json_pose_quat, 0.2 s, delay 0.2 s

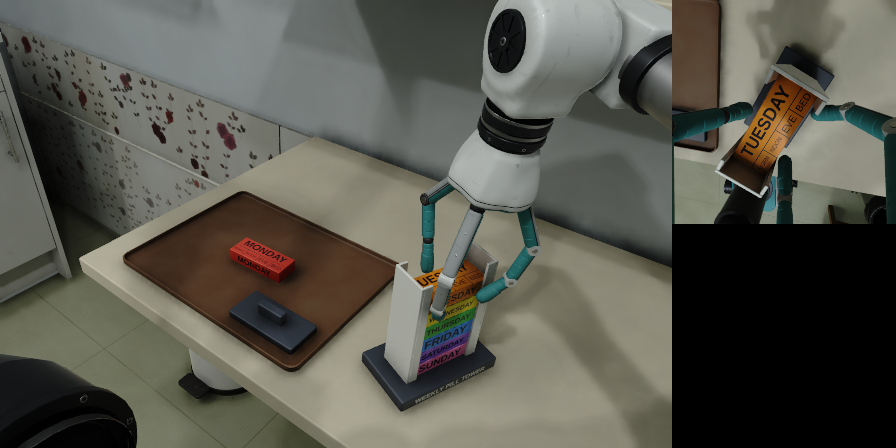R 516 -219 937, 5 12 -99, -50 -86 -13, 64, tips 0 -42 200, 31 19 199, -31 19 199. Camera 50 -319 1337, 72 39 -57, 50 -87 4
{"arm": {"position": [0.516, -0.219, 0.937], "rotation": [0.064, -0.964, 0.259, -0.009], "gripper": 0.064, "thumb": [0.000, -0.042, 0.200], "index": [0.031, 0.019, 0.199], "middle": [-0.031, 0.019, 0.199]}}

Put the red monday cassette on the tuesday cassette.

{"arm": {"position": [0.516, -0.220, 0.977], "thumb": [0.000, -0.038, 0.200], "index": [0.033, 0.019, 0.199], "middle": [-0.033, 0.020, 0.200]}}
